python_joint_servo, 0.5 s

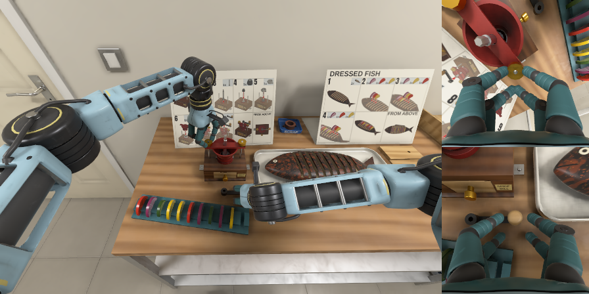R joints 79 40 -106 129 -145 81 8, 428 -94 30, 55 1 -84, 2 -100 0, 36, tips 19 -26 131, 19 26 131, -19 26 131, -19 -25 131. L joints 92 12 -89 62 -90 92 -168, 567 55 143, 0 0 -100, -80 60 0, 18, tips 20 17 129, 19 -17 130, -19 -5 130, -19 4 130. Torso joints 713. Base. Head 0 46. Camera 135 0 554, 69 0 -72, 0 -100 0
right.servo_j([1.380, 0.700, -1.852, 2.256, -2.535, 1.413, 0.142])
right.gripper.move(0.036)
right.move_thumb(0.019, -0.026, 0.131)
right.move_index(0.019, 0.026, 0.131)
right.move_middle(-0.019, 0.026, 0.131)
right.move_ring(-0.019, -0.025, 0.131)
left.servo_j([1.606, 0.217, -1.547, 1.080, -1.562, 1.612, -2.926])
left.gripper.move(0.018)
left.move_thumb(0.020, 0.017, 0.129)
left.move_index(0.019, -0.017, 0.130)
left.move_middle(-0.019, -0.005, 0.130)
left.move_ring(-0.019, 0.004, 0.130)
torso.move(0.713)
base.move(0.000, 0.000, 0.000)
head.move(-0.001, 0.802)

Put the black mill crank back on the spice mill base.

right.servo_j([1.380, 0.700, -1.852, 2.255, -2.535, 1.411, 0.141])
right.gripper.move(0.017)
right.move_thumb(0.019, -0.017, 0.131)
right.move_index(0.019, 0.016, 0.131)
right.move_middle(-0.019, 0.027, 0.131)
right.move_ring(-0.019, -0.026, 0.131)
left.servo_j([1.606, 0.211, -1.547, 1.069, -1.561, 1.614, -2.947])
left.gripper.move(0.004)
left.move_thumb(0.018, -0.016, 0.110)
left.move_index(0.020, 0.031, 0.088)
left.move_middle(-0.019, 0.038, 0.084)
left.move_ring(-0.019, -0.040, 0.083)
